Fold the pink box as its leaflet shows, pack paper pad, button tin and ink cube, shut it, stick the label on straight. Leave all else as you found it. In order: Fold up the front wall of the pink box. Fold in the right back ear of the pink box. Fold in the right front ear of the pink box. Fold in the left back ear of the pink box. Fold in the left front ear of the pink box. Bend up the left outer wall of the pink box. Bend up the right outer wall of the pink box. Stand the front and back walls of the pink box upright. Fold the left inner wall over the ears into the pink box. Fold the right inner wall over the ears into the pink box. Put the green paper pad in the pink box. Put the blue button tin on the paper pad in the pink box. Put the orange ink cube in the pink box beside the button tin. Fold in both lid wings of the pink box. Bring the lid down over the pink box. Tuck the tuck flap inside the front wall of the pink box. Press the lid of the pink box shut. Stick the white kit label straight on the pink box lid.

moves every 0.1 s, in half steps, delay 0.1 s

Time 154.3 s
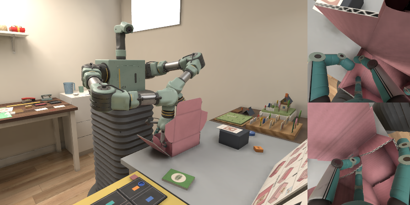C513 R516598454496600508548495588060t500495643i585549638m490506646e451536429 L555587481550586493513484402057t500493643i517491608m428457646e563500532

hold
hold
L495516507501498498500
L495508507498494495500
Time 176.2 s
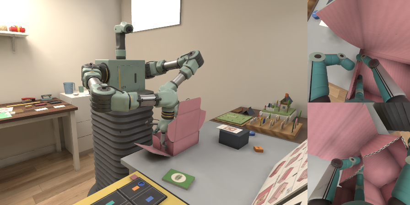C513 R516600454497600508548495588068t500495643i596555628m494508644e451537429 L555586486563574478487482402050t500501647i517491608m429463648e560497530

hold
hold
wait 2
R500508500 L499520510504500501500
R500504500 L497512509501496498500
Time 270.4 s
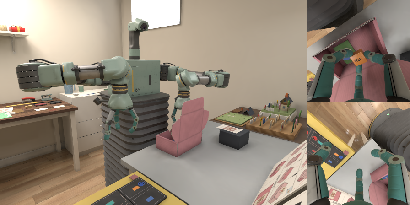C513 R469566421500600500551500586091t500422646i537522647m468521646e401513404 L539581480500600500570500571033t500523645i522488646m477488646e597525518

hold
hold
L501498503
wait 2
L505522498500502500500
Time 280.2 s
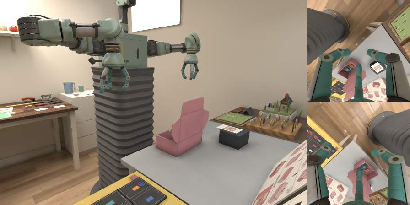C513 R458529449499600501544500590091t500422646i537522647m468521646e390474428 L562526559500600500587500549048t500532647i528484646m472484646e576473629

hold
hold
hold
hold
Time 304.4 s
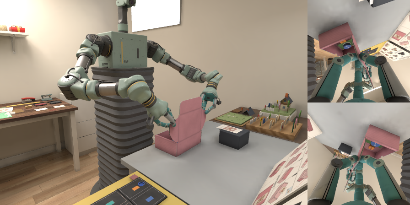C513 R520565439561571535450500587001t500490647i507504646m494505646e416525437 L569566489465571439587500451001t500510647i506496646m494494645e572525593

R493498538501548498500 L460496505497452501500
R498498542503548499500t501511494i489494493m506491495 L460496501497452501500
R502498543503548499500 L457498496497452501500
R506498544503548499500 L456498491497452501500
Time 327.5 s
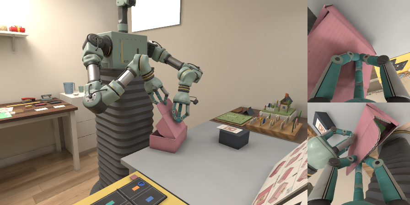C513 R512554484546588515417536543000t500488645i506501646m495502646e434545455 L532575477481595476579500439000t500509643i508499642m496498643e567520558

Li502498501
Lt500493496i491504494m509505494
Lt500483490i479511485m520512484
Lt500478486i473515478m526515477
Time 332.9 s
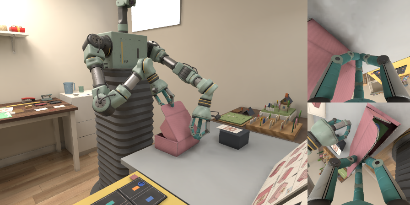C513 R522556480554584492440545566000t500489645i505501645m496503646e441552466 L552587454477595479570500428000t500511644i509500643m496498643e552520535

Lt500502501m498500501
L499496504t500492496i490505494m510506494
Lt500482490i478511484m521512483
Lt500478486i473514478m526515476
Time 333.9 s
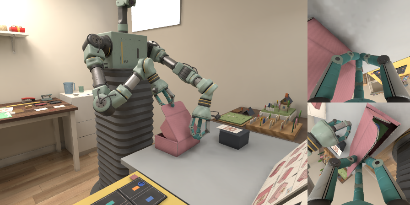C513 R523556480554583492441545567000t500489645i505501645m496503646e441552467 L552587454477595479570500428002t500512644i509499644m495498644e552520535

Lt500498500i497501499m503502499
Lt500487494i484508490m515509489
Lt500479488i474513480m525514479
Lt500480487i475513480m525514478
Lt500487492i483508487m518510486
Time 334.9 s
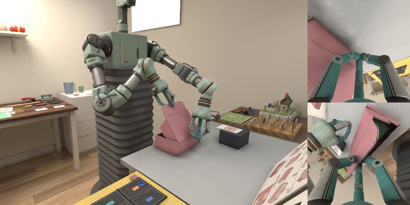C513 R523556480554583492441545567000t500489645i505501645m496503646e441552467 L552587454477595479570500428002t500512644i509499644m495498644e552520535

Lt500491496i491504494m509506493
Lt500482490i479511484m521512483
Lt500478486i474514478m526515476
Lt500484491i481510486m520511484
Lt500491495i488505493m513507491
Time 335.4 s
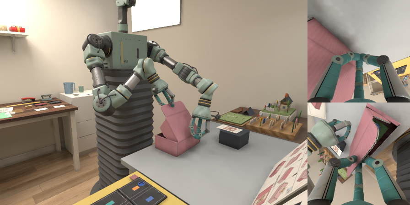C513 R523556480554583492441545567000t500489645i505501645m496503646e441552467 L552587454477595479570500428000t500509643i507500642m496499643e552520535

Lt500498498i496501498m505502497
Lt500504501i503497502m498498501
Lm498498501
hold
Lt500492497i490505495m510505494
Lt500482490i479511484m522512483
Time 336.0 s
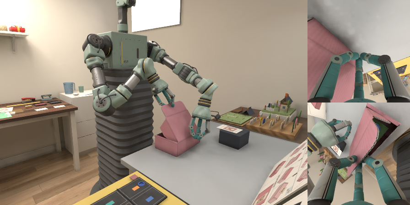C513 R523556480554583492441545567000t500489645i505501645m496503646e441552467 L552587454477595479570500428003t500513644i510498644m494497644e552520535

Lt500478486i474514477m526515476
Lt500483489i478511482m522513481
Lt500490494i486507490m514509489
Lt500497498i494503496m507505495
Lt500503501i502498501m499500501
Lt500504502i503497502m497499502
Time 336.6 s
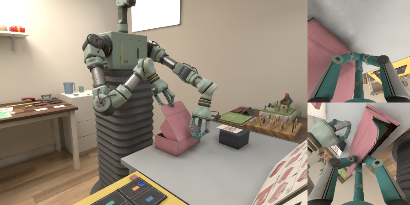C513 R523556480554583492441545567000t500489645i505501645m496503646e441552467 L552587454477595479570500428000t500509643i508500642m496498643e552520535

hold
Lt500496498i495502497m505503496
Lt500485491i482510487m518510486
Lt500477486i473514478m526515476
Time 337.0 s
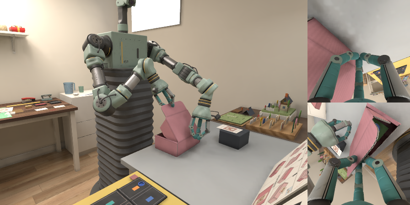C513 R523556480554583492441545567000t500489645i505501645m496503646e441552467 L552587454477595479570500428000t500511644i509499643m496498643e552520535

Lt500484491i481510486m519511484
L495508509500494500500t500491495i489505492m512507491
L493522521500488500500t500498499i496501499m504503498
R496504505499502497500 L486530529500486500500t500504502i503497503m497499502
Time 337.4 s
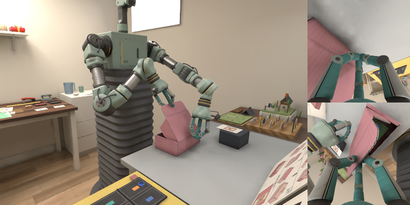C513 R523556480554583492441545567000t500489645i505501645m496503646e441552467 L552588454478595478571500429000t500509643i508500642m496498643e552520536

R490510509497502497500 L483530532500488500500i503498502m497499502
R485518514494500494500 L483520526m498499501
R481524517492500493500 L488510517500496500500t500494497i493503496m508504495
R478528520493500491500 Lt500484491i480510486m520511485
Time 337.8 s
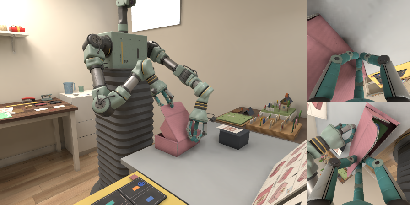C513 R521557481556582490442548566000t500489645i505501645m496503646e439554468 L550592458479595477575500434003t500512645i510499644m494497644e554524541

R478532520493500491500e451532536 Lt500478486i474512479m526514477
R476536521491500490500 Lt500485491i482507487m518510485
R476540521491500490500 Lt500492496i489502494m510506493
R478542520491500490500 Lt500499499i497497500m502501499
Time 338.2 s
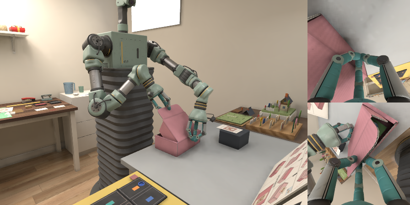C513 R518562484560578487444554564000t500489645i506501645m496503646e432559474 L550593459479595477575500434000t500510644i508502642m497499643e554524542

R479542518491500490500 Lt500503501i502494503m497499502
R482542515491500490500 Li502494502
R485540514493502491500
R487538512493502491500 Lt500494497i493499497m507504495
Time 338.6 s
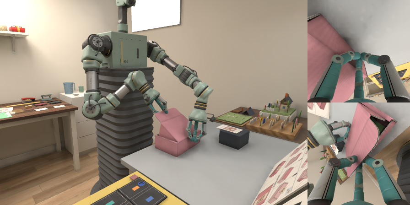C513 R515568487565574483447560560000t500489644i506501645m496503646e423562477 L550593459479595477575500434002t500513645i509501643m494498645e554524542

R488536511494500492500 Lt500484491i483505488m519511485
R491528507496500494500 Lt500479486i476509480m526514477
L495500502t500486492i483505488m518510486
Lt500493496i491500495m509506493
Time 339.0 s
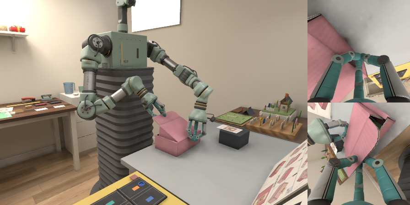C513 R513572488568571480450564558000t500489644i506501645m496504646e415563478 L550593459479595477575500434000t500510643i507502641m498499643e554524542

Lt500500499i498495501m501502499
Lt500503501i503493503m496499502
Lt500503501
hold
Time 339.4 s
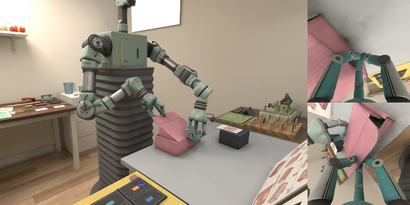C513 R513573489568570480451565558000t500489644i506501645m496504646e414563479 L550593459479595477575500434002t500513644i509502642m495498644e554524542

Lt500494497i493499497m509505494
Lt500483491i482505488m521511484
Lt500478486i475509480m527515476
Lt500484490i481506486m520511483
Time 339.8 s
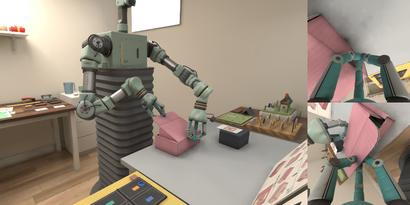C513 R513573489568570480451565558000t500489644i506501645m496504646e414563479 L550593459479595477575500434000t500510643i507502641m497499643e554524542

Lt500491494i488502493m512508490
Lt500497499i496498499m504503497
Lt500504502i503494504m496499502
Li503494503
hold
Lt500494496i495499497m508504495
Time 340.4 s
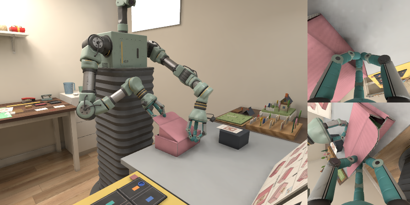C513 R513573489568570480451565558000t500489644i506501645m496504646e414563479 L550593459479595477575500434003t500514645i509502643m494498644e554524542

Lt500484490i483505488m520511485
Lt500478486i476509480m527515476
Lt500485492i483505489m518510486
Lt500492497i490501496m510506493
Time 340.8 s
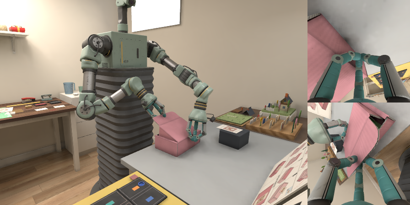C513 R513573489568570480451565558000t500489644i506501645m496504646e414563479 L550593459479595477575500434000t500510643i507503640m498499642e554524542

Lt500499500i498497501m502502499
Lt500503502i503494504m496499502
Lt500503501i503494503
hold
Lt500495497i496498498m507504496
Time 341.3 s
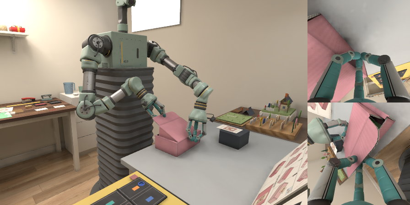C513 R513573489568570480451565558000t500489644i506501645m496504646e414563479 L550593459479595477575500434003t500514645i509502643m494498645e554524542

Lt500485491i484505489m519510486
Lt500477485i475510479m527515475
Lt500485491i483506488m519511485
Lt500492496i490502495m510507492
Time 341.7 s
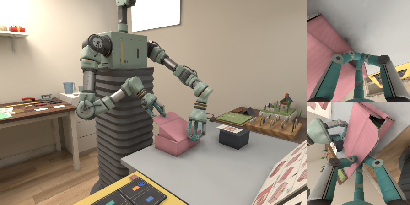C513 R513573489568570480451565558000t500489644i506501645m496504646e414563479 L550593459479595477575500434000t500511643i508503641m498499643e554524542

Lt500499500i498497501m502502499
Lt500503502i503493504m497499502
Lt500503501m497499501
hold
Lt500494497i495499497m507504495
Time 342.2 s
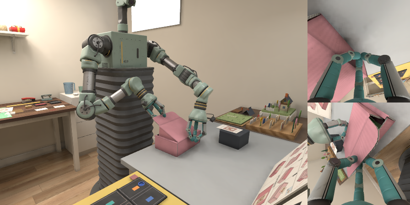C513 R513573489568570480451565558000t500489644i506501645m496504646e414563479 L550593459479595477575500434003t500514645i509502643m494498644e554524542

Lt500484491i483505488m519511485
Lt500477485i475510479m526515476
Lt500483489i480507485m521512482
Lt500490494i488503493m513508490
Lt500497499i495498499m505504497
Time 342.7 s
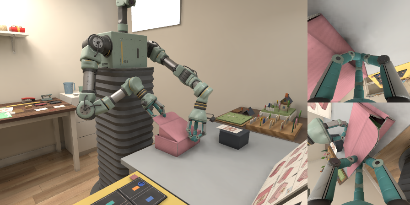C513 R513573489568570480451565558000t500489644i506501645m496504646e414563479 L550593459479595477575500434000t500511643i508503641m497499643e554524542

Lt500503502i503494504m497499502
Lt500503501i504494503m496499502
hold
Lt500497498i497497499m504503497
Lt500486492i485504490m517510487
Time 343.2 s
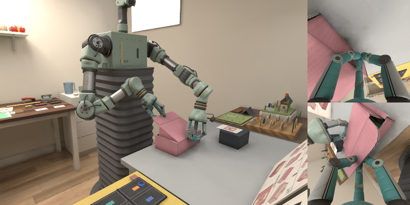C513 R513573489568570480451565558000t500489644i506501645m496504646e414563479 L550593459479595477575500434003t500513644i509502642m494499644e554524541

Lt500478486i476509480m526515476
Lt500484491i482506487m520511484
Lt500491495i489502494m512507491
Lt500498499i497497500m504503498
Lt500503502i504493504m497499502
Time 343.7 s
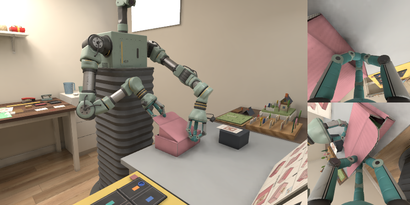C513 R513573489568570480451565558000t500489644i506501645m496504646e414563479 L550593459479595477575500434000t500511643i508503641m497500643e554524542

Lm497499502
Rt500518489i474487478m526484477
Rt500508496i488494492m512492492 Lt500498499i500495501m502501499
Rt500499500i501500500m499500500 Lt500488493i487502493m515508489
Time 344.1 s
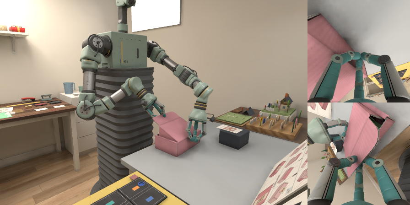C513 R513573489568570480451565558000t500489644i506502646m496504646e414563479 L550593459479595477575500434003t500514645i509502642m494498645e554524541

Rt500498500i501501500m498500500 Lt500479487i477508483m525514478
Rt500497500i502501499m497500499 Lt500480487i477508482m524514478
Rt500496500i502501499m497500499 Lt500487493i485504490m516510487
Rt500488501i511507500m485506500 Lt500494497i492500497m509506494
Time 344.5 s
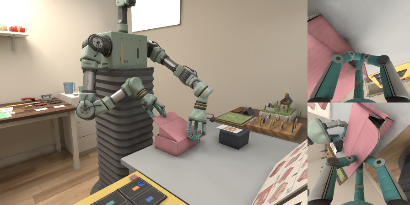C513 R513573488568571480450564558005t500486645i508503646m494506646e414563478 L550593459479595477575500434000t500510643i507503641m497499643e554524542

Rt500478502i517511501m476511500 Lt500501500i500496502m501502499
Rt500476501m481509500 Lt500504501i504494503m497499501
Rt500485500m491505500 Lt500503501m497500501
Rt500498500i504503500 Lt500499500i500497501m501501499
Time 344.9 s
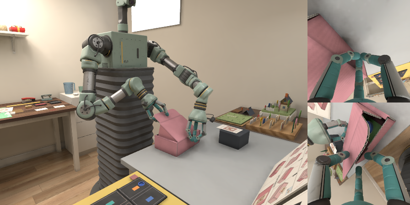C513 R513573488568571480450564559047t500463646i523513646m474515646e414563478 L549593459479595477575501434003t500513644i510500643m495498644e554525542

Rt500504500 Lt500488494i486506492m514508490
Rt500505500 Lt500478487i475512481m525514479
Rt500505500 Li476512480m524514478
R499498502t500505500 Lt500488493i484507489m517509487
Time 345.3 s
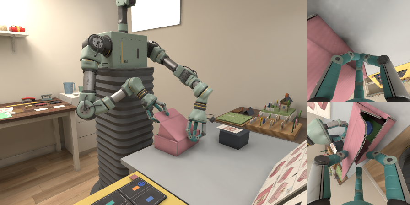C513 R513573488568571480451564559049t500463646i526515646m474515646e414563478 L549593459479595477575501434000t500509643i507500642m497499643e554525542

Lt500495497i492503496m510505494
Rt500504500 Lt500501500i500499500m502500499
Lt500504501i503497502m498498501
Lt500503501i503497502
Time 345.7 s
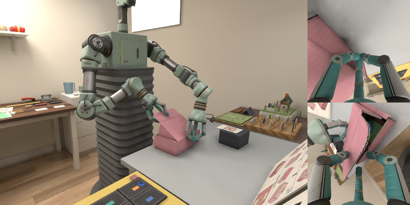C513 R513573488568571480451564559046t500467647i526515646m474515646e414563478 L549593459479595477575500434000t500511644i509499643m496499644e554525542

Lt500499500i499499500m501501499
Lt500488495i486507491m515508490
Rt500501500 Lt500479488i475513480m525514479
Lt500481488i476513480m524514479
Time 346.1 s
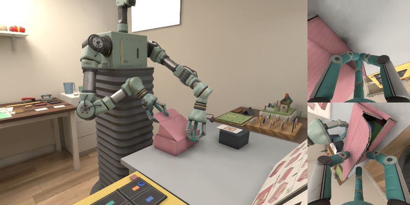C513 R513573488568571480451564559046t500467647i526515646m474515646e414563478 L549593459479595477575500434000t500509643i508500642m497499643e554525542

Lt500488492i483508488m517510486
Lt500495497i491503495m509505494
Rt500500499 Lt500502500i499499500m502501499
Lt500504501i503497502m498498501
Lm498499501
Lt500499500i499499500m501500500
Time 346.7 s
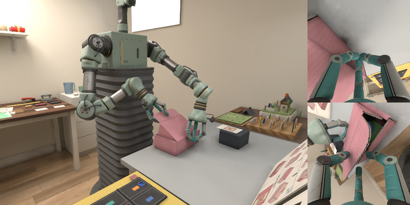C513 R513573488568571480450564559046t500467646i526515646m474515646e414563478 L549593459479595477575500434002t500512644i510498644m495498644e554525542

Lt500489495i485507491m514508490
Lt500479488i475513480m525514479
Lt500481488i476513480m524514478
Rt500500501 Lt500488493i483508488m517510486
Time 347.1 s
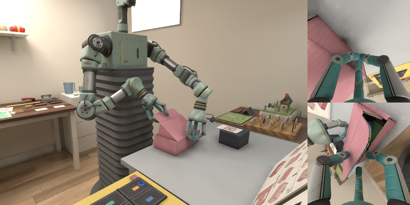C513 R513573488568571480450564559046t500467646i526515646m474515646e414563478 L549593459479595477575500434000t500508643i507500642m497498643e554525542

Lt500495497i491504494m509506493
Lt500502500i499499500m501502499
Lt500504502i503497502m497499502
Lm498499501
Lt500499500i499500500m501501499
Lt500488493i485507490m515509489
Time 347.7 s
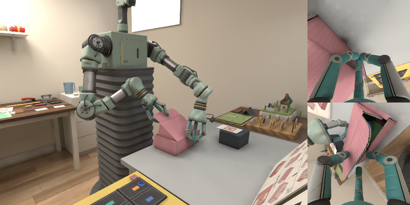C513 R513573488568571480451564559046t500466647i526515646m474515646e414563478 L549593459479595477575500434003t500513645i510498644m494498644e554525542

Rt500500499 Lt500479487i475513480m525514479
Li476512480m524514479
Lt500488493i484508489m517510487
Lt500495497i491503495m509506494
Lt500501500i499499500m501502499
Lt500504501i503497502m497499501
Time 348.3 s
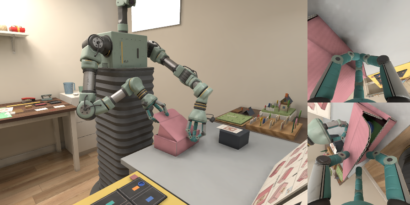C513 R513573488568571480450564559047t500466646i526515646m474515646e414563478 L549593459479595477575500434000t500509643i508500642m496499643e554525542

Lt500503501
hold
Lt500493497i491504495m509505495
Lt500483491i479511485m521512484
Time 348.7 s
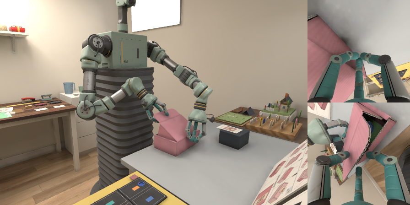C513 R513573488568571480450564559047t500466646i526515646m474515646e414563478 L549593459479595477575500434004t500513644i510498644m494498644e554525542

Lt500478486i473514477m527515476
Lt500484491i480510485m521512483
Lt500491495i487506492m513508490
Lt500498499i495501498m505504497
Lt500504502i503497502m497499502
hold
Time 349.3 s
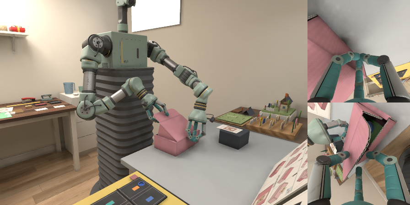C513 R513573488568571480450564559047t500466646i526515646m474515646e414563478 L549593459479595477575500434000t500511644i508500643m496499644e554525542

hold
Lt500495498i494503497m507504496
Lt500484491i481510487m519511485
Lt500477485i473514477m527515475
Lt500482488i478511482m523512480
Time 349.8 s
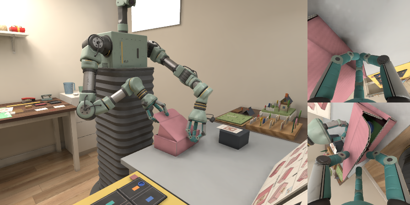C513 R513573488568571480450564559047t500466646i526515646m474515646e414563478 L549593459479595477575500434000t500510644i507500643m496499644e554525542

Lt500489493i486507490m515508488
Lt500496498i494502496m508504495
Lt500503501i502498501m499500500
Lt500504501i503497502m498499501
hold
Lt500499500i499500500m502501499
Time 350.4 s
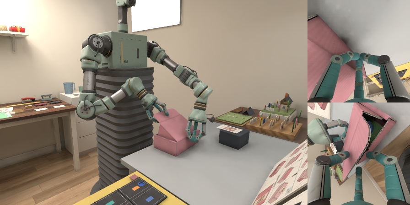C513 R513573488568571480450564559047t500466646i526515646m474515646e414563478 L549593459479595477575500434002t500512644i509499643m494498644e554525542

Lt500488494i485508490m515508490
Lt500479488i475514480m525514479
Lt500480487i476513479m524514478
Lt500487493i483508488m517510487
